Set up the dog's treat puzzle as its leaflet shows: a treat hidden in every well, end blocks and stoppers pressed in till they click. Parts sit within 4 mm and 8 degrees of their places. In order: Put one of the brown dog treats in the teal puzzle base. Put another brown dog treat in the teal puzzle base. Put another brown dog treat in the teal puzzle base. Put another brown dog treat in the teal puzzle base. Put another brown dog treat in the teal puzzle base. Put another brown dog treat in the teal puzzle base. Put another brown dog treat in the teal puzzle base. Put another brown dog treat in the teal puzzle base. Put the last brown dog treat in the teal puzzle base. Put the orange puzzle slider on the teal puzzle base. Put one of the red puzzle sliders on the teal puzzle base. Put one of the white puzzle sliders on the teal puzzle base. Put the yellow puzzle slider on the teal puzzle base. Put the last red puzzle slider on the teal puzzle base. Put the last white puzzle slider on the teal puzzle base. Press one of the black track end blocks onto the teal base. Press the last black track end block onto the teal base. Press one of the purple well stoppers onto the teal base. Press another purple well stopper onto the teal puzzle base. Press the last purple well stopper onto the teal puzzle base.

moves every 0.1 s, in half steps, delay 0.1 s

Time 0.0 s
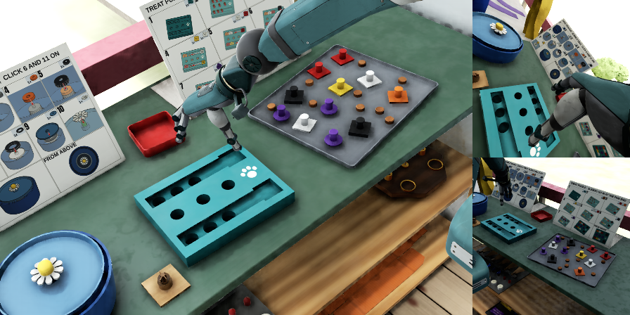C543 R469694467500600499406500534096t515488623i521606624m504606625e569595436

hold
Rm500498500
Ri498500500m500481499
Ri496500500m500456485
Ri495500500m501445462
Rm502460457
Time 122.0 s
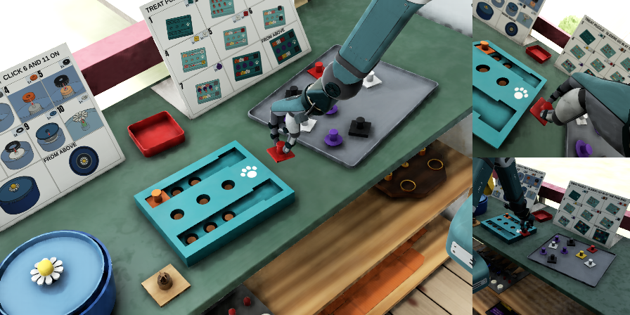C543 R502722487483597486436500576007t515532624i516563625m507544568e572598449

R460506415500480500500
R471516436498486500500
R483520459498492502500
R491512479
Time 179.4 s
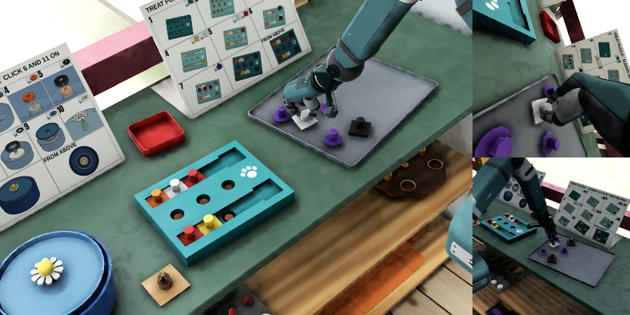C543 R519732530513595527410500544007t515530625i516561626m506544568e573610469

R481444453481516511500
R471462432481512511500
R466484417483506509500
R462496411490496505500
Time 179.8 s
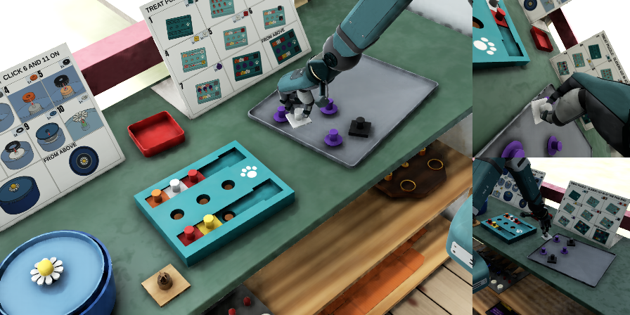C543 R514723518508599514415500552007t514530625i516561626m506544568e575602461

R463500407496486502500
R461500407500480500500
R461500407500480500500t501506499i500495499
R461500405500480500500
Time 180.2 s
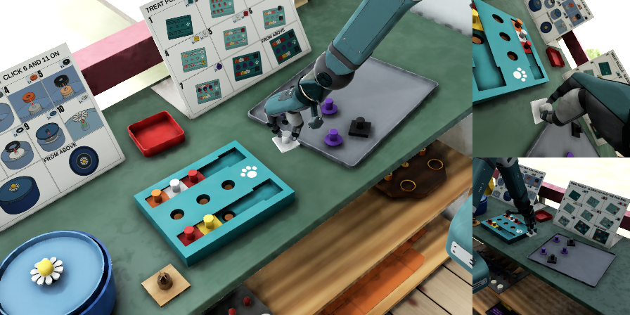C543 R506722498506599513410500543007t514530625i516561626m506544568e573599453

R461500405500480500500
R464504411498480500500
R468508421498482500500
R476514442500488500500
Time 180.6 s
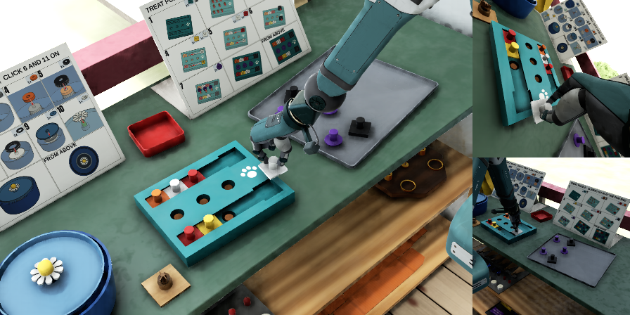C543 R498723479504599513404500529007t515531625i515562626m506544568e569597445

R486518465500492500500
R493514483
R496504494
hold
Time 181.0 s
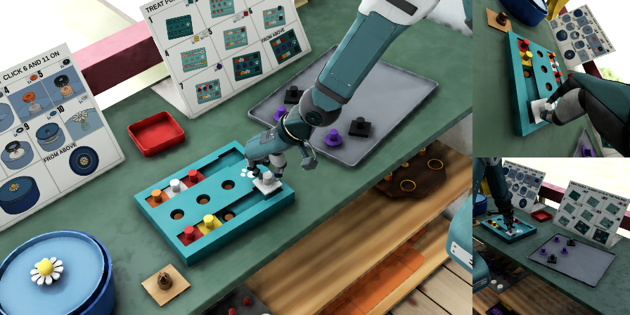C543 R496726473504599514403500524007t515531625i515562626m506544568e566599443

hold
hold
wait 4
R498502498495502492500
R496504498489504485500
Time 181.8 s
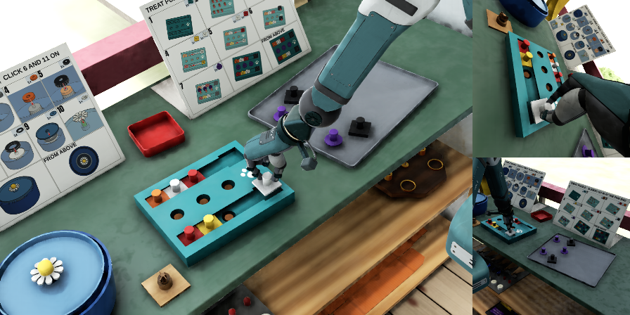C543 R495726472503599513403500524007t515531625i515562626m506544568e566599442

R496506498493502489500
R498508500
R500506500
R500504500
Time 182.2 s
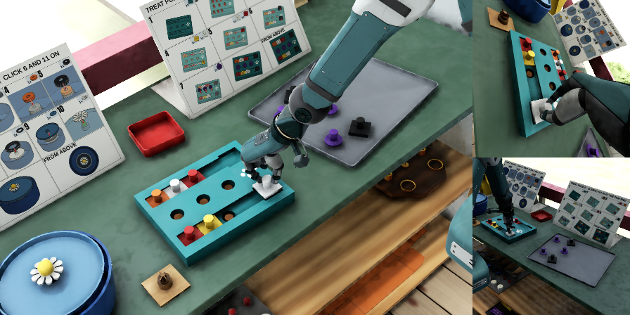C543 R495728472511599509404508525007t515531625i515562626m506544568e564601443

R500506500
R500510500
R502512502
R502510502
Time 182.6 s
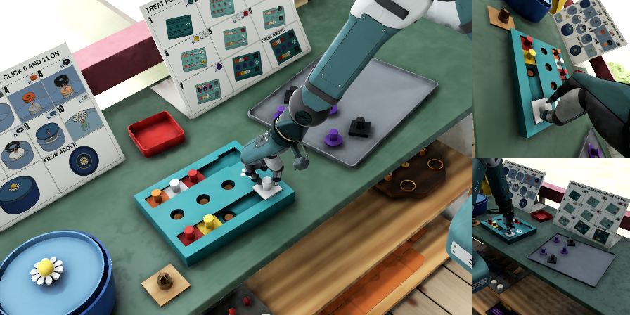C543 R495729472511599509404508525007t515531625i515562626m506544568e564601443

R500510502
R500510502
hold
hold
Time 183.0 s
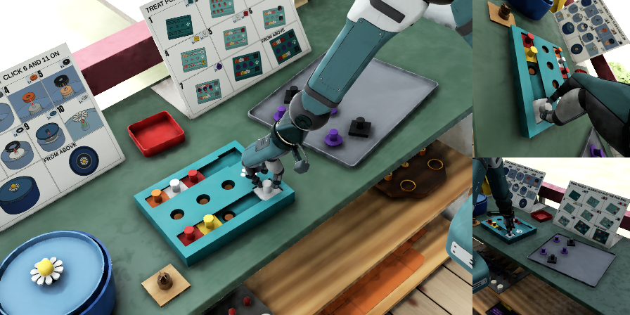C543 R495731472511599509404508525007t515531625i515562626m506544568e562603444

hold
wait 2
R492500493498500500500
R481500485496500500500
R468502478496500502500
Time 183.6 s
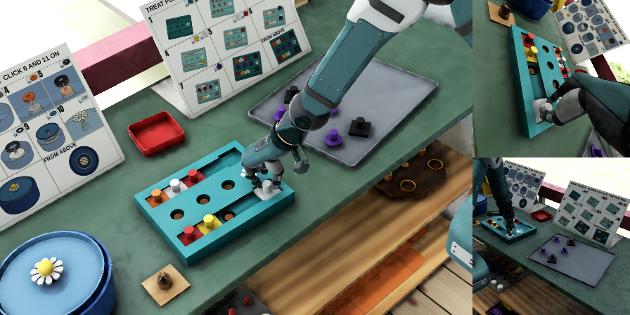C543 R494731472511599508404508525007t515531625i515562626m506544568e562603444

R458500471494502502500
R450500464492502501500
R445502462494500502500
R449500462494500504500
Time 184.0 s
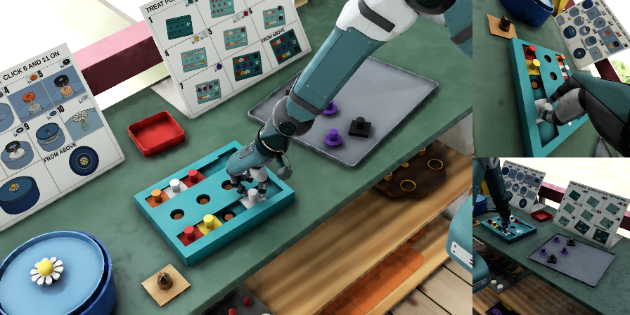C543 R486731465510599504404509526007t515531625i515562626m506544568e558606441

R456500467
R466500473496500502500
R475500480
hold
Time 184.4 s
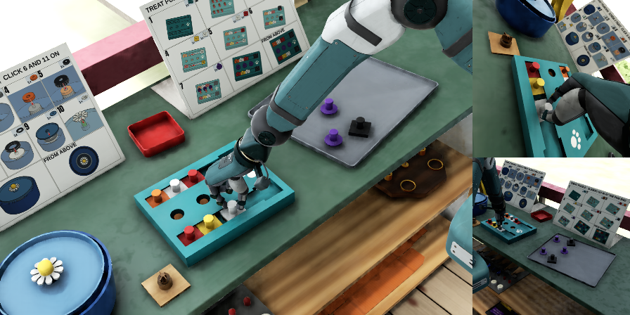C543 R476731458509600500404509525007t515531625i515562626m506544568e554609438

Rt501504499i500496499
R500500500t500501500i500499500
Rt500499500i500501500
Rt500497500i500503500
Rt500495500i499505500
Rt500493499i499508499m500500502
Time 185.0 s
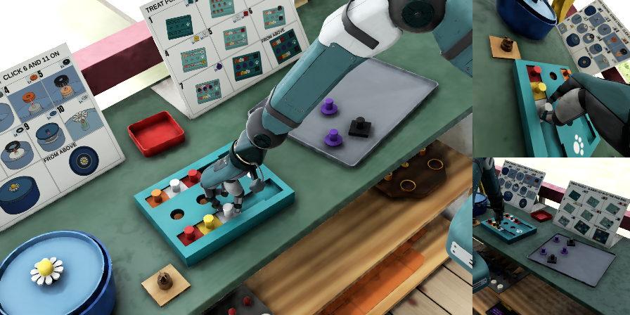C543 R475731457509600499404509525009t515529625i515563626m506544568e554609438

R500500500t500497499i500505499m500499504
hold
Rm500500503
Rm500500502
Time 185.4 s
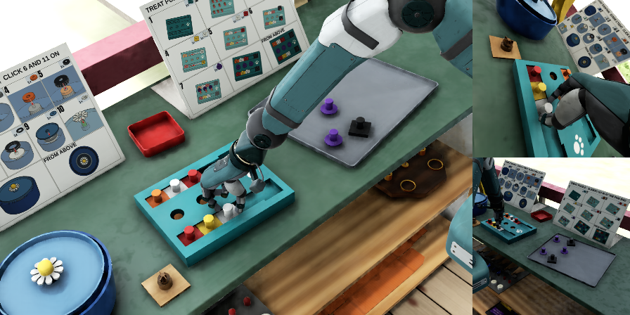C543 R474731457509600499404509525017t515524624i515570625m506543572e554609438

Ri500499500m500501502
Ri500499500
hold
R502496500
R508480507500502500500
R519464517500506500500
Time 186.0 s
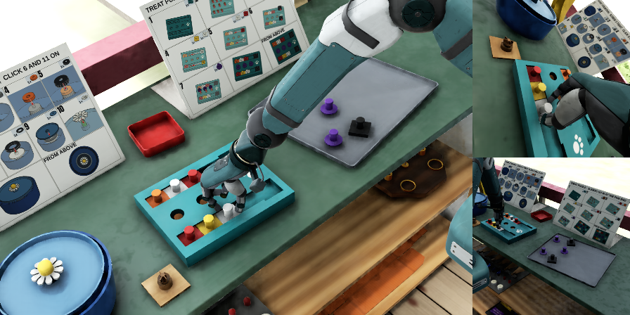C543 R475731457509600499404509525017t515524624i515569625m506544574e554609438

R543470539498514502500
R566484557496522502500t501498501i500502500
R576494566494528504500
R578498564494532506500t500499500
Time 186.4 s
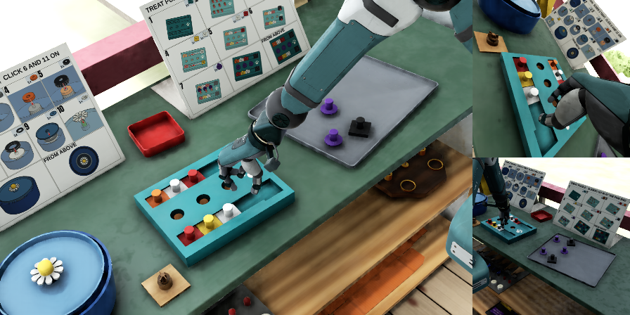C543 R485725466507600496408508538018t515523624i515570625m506544574e561603440

R574500561494532506500
R570500559494532506500
R568500559493534508500
R566500557493534508500
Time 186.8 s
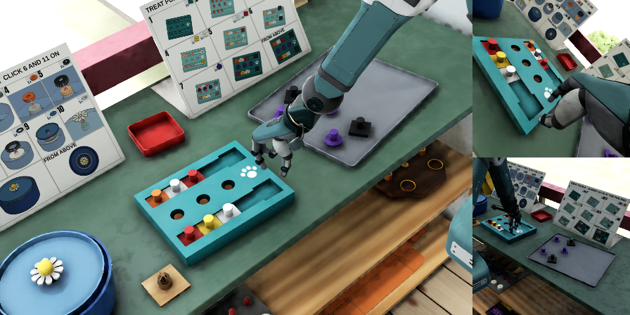C543 R502725480498599489421505562019t515523624i515571625m506544574e570598447

R566500555493532508500
R566502555495532510500
R566500555495534510500
R568500555495534510500
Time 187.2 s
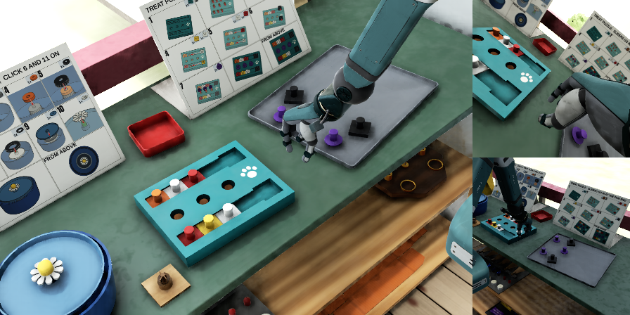C543 R514725490489598486437504577019t515523624i515571625m506544574e575596451

R570500555497532510500
R572502555497532510500
R574502557499534510500
R576500562499534510500
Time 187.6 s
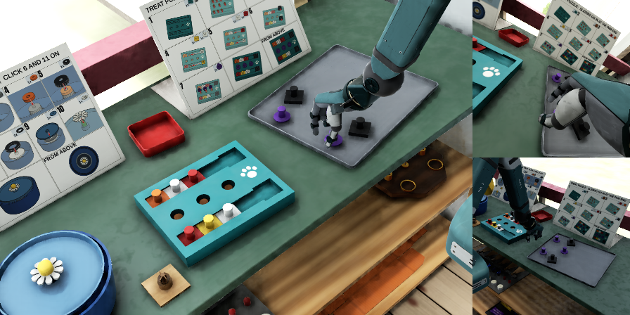C543 R529725501478597488458502591019t515523624i515571625m506544574e581595456

R582500564499532508500
R584502566502532506500
R582504566502528504500
R574510561500522500500
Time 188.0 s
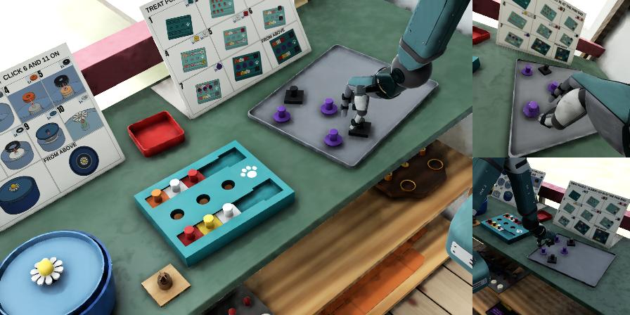C543 R545725515469595494481500598019t515523624i515571625m506544574e588595462

R549522542500514498500
R525530522
R509520511
hold
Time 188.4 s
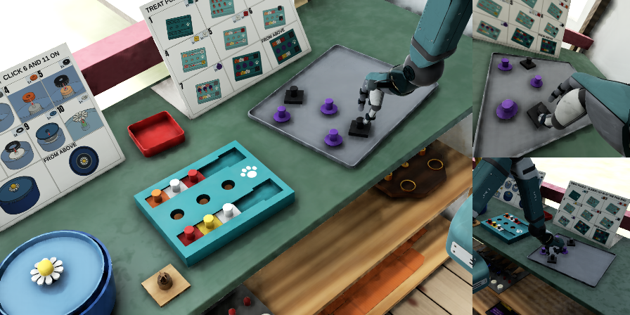C543 R553730523469595497490500599019t515523624i515571625m506544574e591599469

R502500502
hold
hold
hold
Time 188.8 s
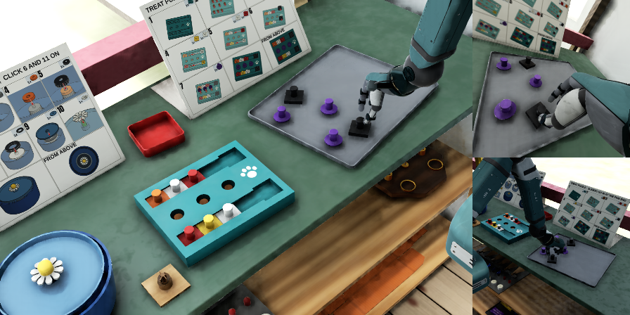C543 R553730523469595497490500599019t515523624i515571625m506544574e591599469

hold
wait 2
R496514498
R492528497
R490528499500498500500
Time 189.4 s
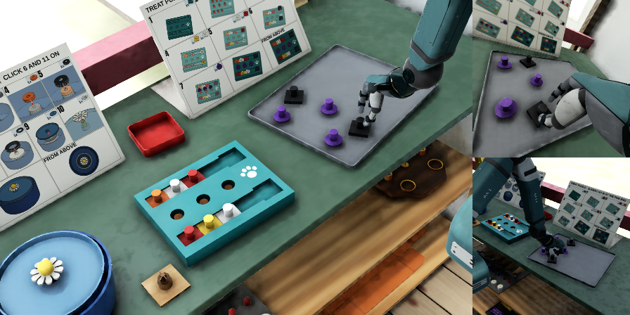C543 R553732523469595496489500599019t515523624i515571625m506544574e590600470

R492522499
hold
hold
R500500500
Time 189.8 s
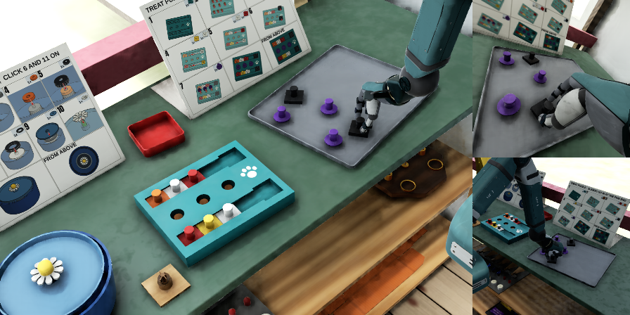C543 R552736523469595496488500599019t515523624i515571625m506544574e588603473

Rt500505500i500495500
hold
Ri500495500
Rt500504500i500495500
Ri500495500
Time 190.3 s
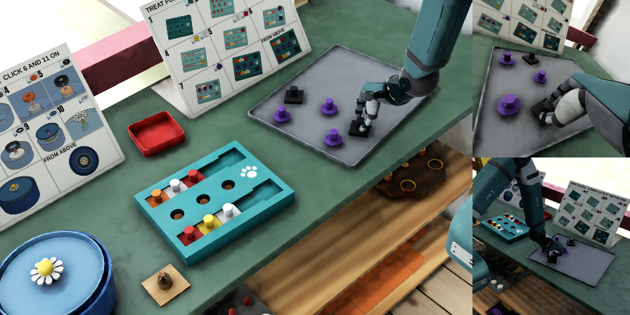C543 R552736523469595496488500599012t515528624i516566626m506544574e588604473

Rt500503500i500495500
Rt500503500i500494500
Rt500504500i500494500
Rt500501500i500497499
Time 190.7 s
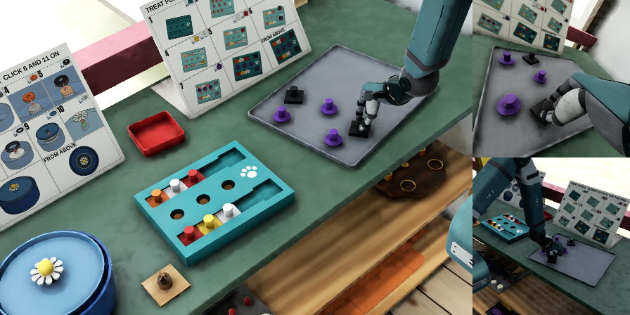C543 R552736523469595496488500599006t515530625i515560626m506544574e588603473

Rt500503499i501496498m500500498
Rm500500497
Rt500507499i501494499m500500497
Rm500500497
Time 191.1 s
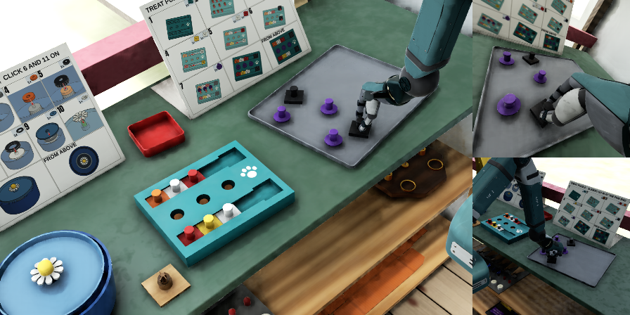C543 R552736523469595496488500599006t515530624i516560625m506544572e588603473

hold
hold
R498500500503490492500
R496500500503482484500t501505498m500500498
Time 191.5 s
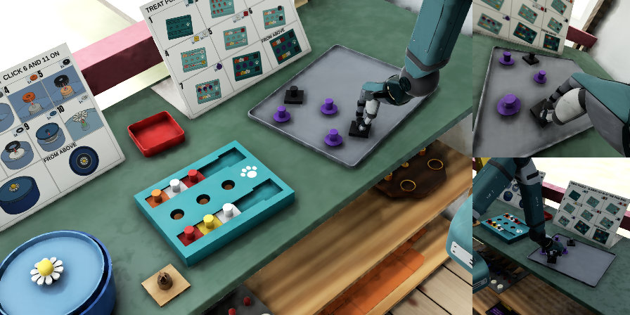C543 R552736523472596496485500599006t515531625i516560626m506544570e588603472

R496500500503478482500
R496500500503476482500
R496500500505476482500
R496500500505476482500
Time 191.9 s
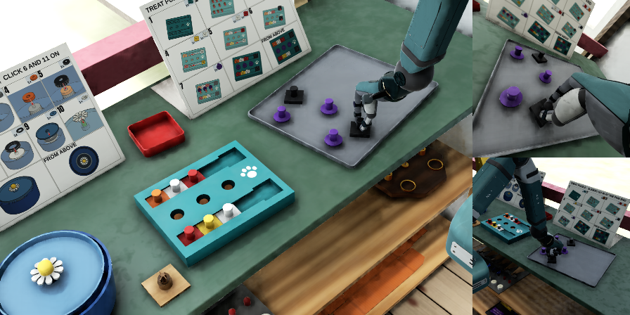C543 R551736523484599495471500596006t516530624i516559626m506544568e588603472

R496500500507474482500
R496500498507474482500
R496500498507474484500
R496500498509474485500
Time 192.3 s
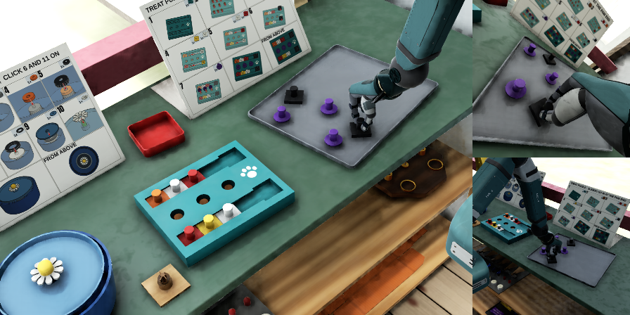C543 R551736523498600499452500588006t516530624i516559626m506544568e587602471

R498500498509474485500
R498500498511474485500
R496500498511474487500
R496496498511478489500
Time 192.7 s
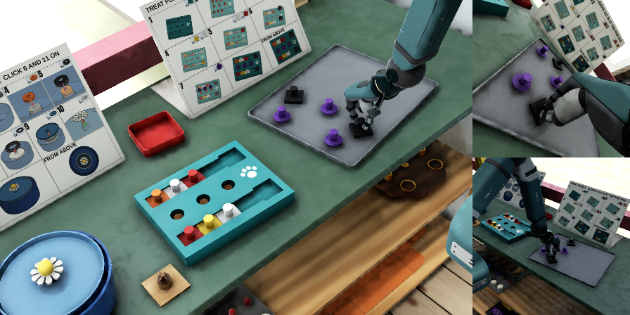C543 R551736522509599507436500577006t516530624i516559626m506544568e586602470

R498478498504490494500
R496456496498502502500
R479444480491510509500
R459446463487512513500
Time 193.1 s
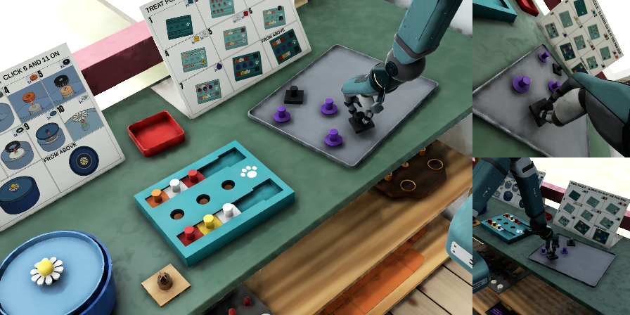C543 R549728520509599508433500574006t516530624i516559626m506544568e588597464

R441464450487510515500t499505499
R432484441487506515500
R426496435491496509500
R425500432496484504500
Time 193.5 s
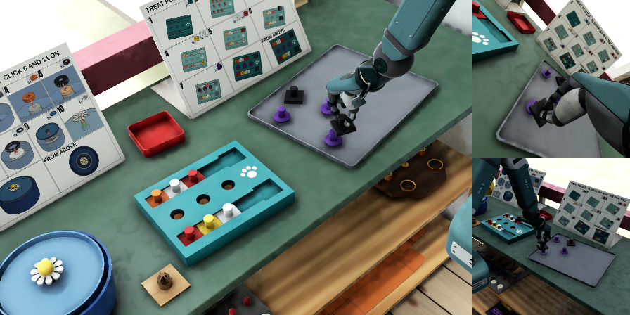C543 R537723510500600500436500577006t515530624i516559626m506544568e586594458

R423500430498478502500
R421500430500478502500
R421500430500476502500
R423500428500476500500
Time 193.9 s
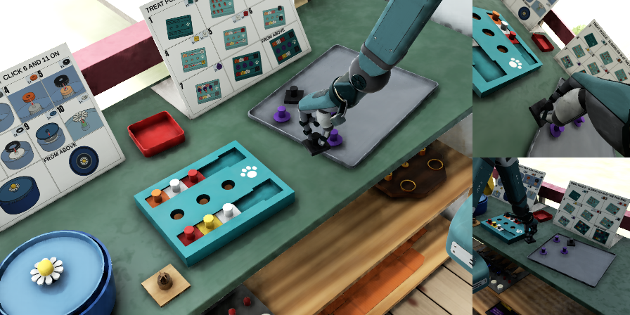C543 R521723495499600499425500566006t515530624i516559626m506544568e580594452

R423500428500478500500
R423500428500478502500
R427504433500480500500
R434508439498482500500
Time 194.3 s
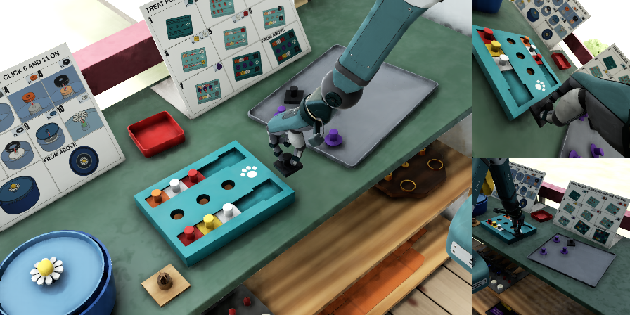C543 R503724479500600499414500550006t515530624i516559626m506544568e571597445

R453514457500488502500
R472518472500494502500
R487512487t502506499
hold
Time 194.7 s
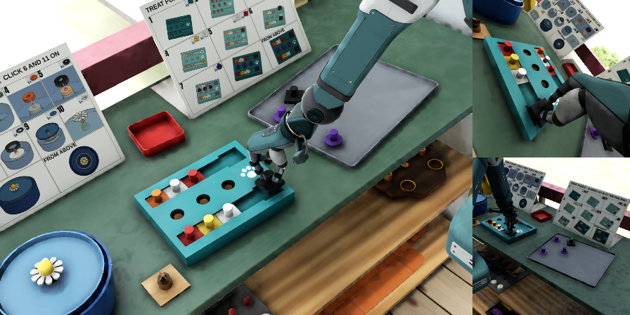C543 R496727473499600498411500545006t515530624i516559626m506544568e566599444

hold
R500500498500500500500
hold
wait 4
R498504500500500502500
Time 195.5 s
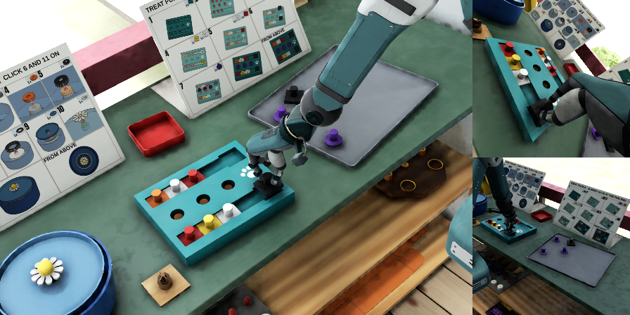C543 R495727472499600498411500545006t516530625i516559626m506544568e566600444

R498506500502500502500
R498506500
R500506500
R500508500
